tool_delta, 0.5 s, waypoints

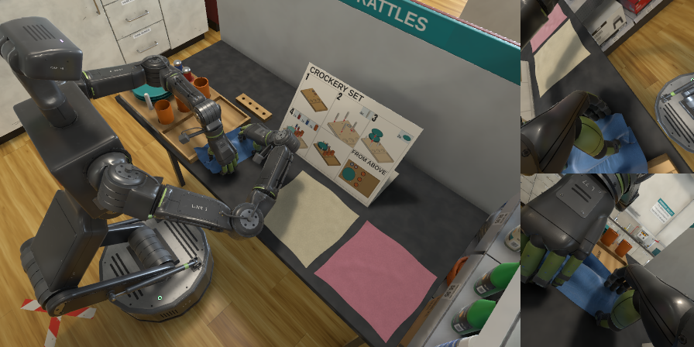R -44 929 767, -25 94 24, -65 -34 68, 47, tips 15 18 124, 21 81 125, 4 80 125, -13 81 122, -28 83 109. L -151 929 684, -24 94 24, -66 -34 67, 49, tips 15 -14 125, 21 -77 125, 4 -78 125, -12 -80 122, -27 -83 109. Base. Camera 1753, 0 82 57, 100 0 0

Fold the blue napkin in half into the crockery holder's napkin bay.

R498502500500500500524t500476500r500499500l500500500 L501505499499501500515t500501500i500482500m500489502r499501501l499500500 B500500500
